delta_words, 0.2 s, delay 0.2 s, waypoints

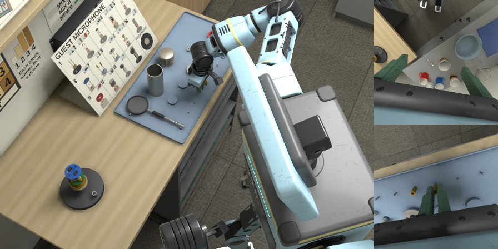R 59 1423 967, 0 100 1, -50 1 -87, 9. L -3 1010 222, 0 100 0, 24 0 -97, 110. Base. Camera 1464, 1 87 49, 100 -1 0

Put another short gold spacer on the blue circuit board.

R left 54 up 57 near 52 tipaway 0 close 9 L right 1 tipaway 0 B500500500
